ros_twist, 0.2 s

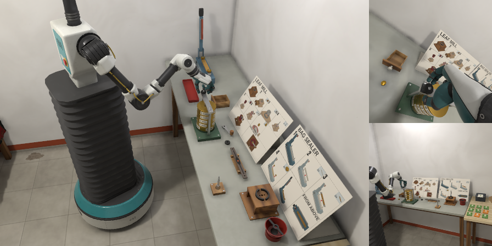R 519 -349 220, -1 -1 -100, 85 -52 0, 37, tips 15 21 124, 24 73 126, 6 73 125, -10 40 66, -21 39 59. Base. Camera -392 -1488 1215, 43 63 -65, 82 -57 0

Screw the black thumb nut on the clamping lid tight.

twist: {linear: {x: 0.004, y: 0.000, z: 0.000}, angular: {x: 0.01, y: -0.02, z: 1.94}}
gripper: {position: 0.037}
thumb: {thumb_x: 0.000, thumb_y: 0.000, thumb_z: 0.000}
index: {index_x: 0.000, index_y: 0.000, index_z: 0.000}
middle: {middle_x: 0.000, middle_y: 0.000, middle_z: 0.000}
ring: {ring_x: 0.000, ring_y: 0.000, ring_z: 0.000}
little: {little_x: 0.000, little_y: 0.000, little_z: 0.000}
cmd_vel: {linear: {x: 0.000, y: 0.000}, angular: {z: 0.00}}
